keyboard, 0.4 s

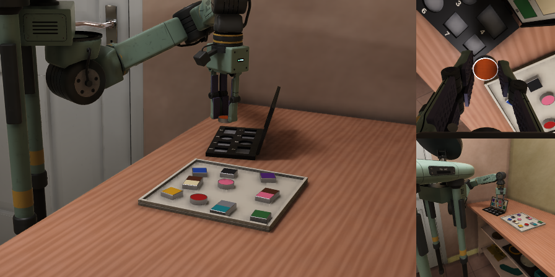R 48 351 1302, 1 100 0, 63 -1 -77, 30. Base. Camera 1276, 1 30 95, 100 -2 0

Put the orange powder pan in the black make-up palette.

> d2 f17 w64 e28 x5
